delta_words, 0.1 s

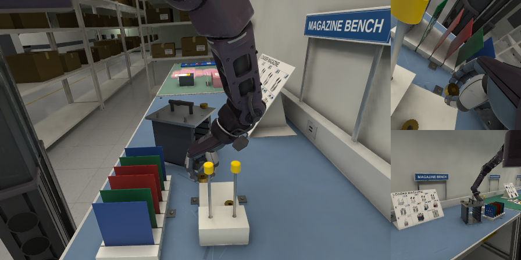R -1 331 435, 2 100 0, -98 2 21, 19, tips 12 24 104, 20 55 105, 5 55 105, -8 35 48, -18 34 44. Base. Camera 415, -2 43 90, 100 6 0

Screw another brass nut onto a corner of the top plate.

R up 40 near 1 cw 25 close 15t502519493i498490497m500490496r500500500l500501499 B500500500
